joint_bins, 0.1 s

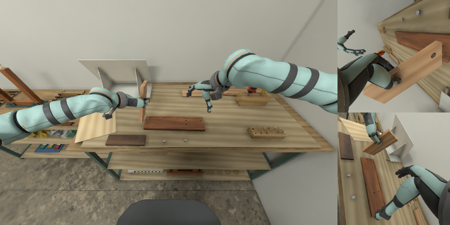R joints 80 66 -59 119 98 -79 62, 469 -118 273, 0 0 -100, 82 57 0, 81, tips 13 -17 99, 18 96 100, 3 97 101. L joints 61 65 -59 113 69 -33 -45, 552 128 211, 86 -8 -50, 16 98 13, 9, tips 11 -28 104, 15 -50 104, 3 -50 106. Torso joints 296. Base. Head 0 42. Camera 116 0 585, 69 0 -72, 0 -100 0

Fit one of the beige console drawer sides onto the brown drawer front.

128 128 128 128 128 128 128 255 128 128 128 128 128 128 128 128 128 127 127 128 127 126 129 128 0 128 128 128 128 128 128 128 128 128 128 128 128 128 128 128
